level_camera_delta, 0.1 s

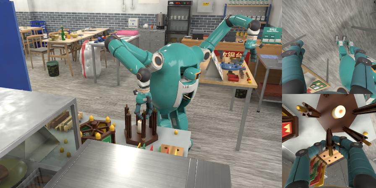R 15 573 1039, 0 100 3, 77 -2 64, 12, tips 0 -14 144, 12 15 146, -12 15 146. L 723 386 1476, 0 100 0, -82 0 -57, 126, tips 0 75 145, 12 -74 147, -12 -74 147. Base. Camera 756, 0 39 92, 100 0 0

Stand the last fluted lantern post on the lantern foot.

R500505500500500500488t500529483i500474487m500476488 L500500500
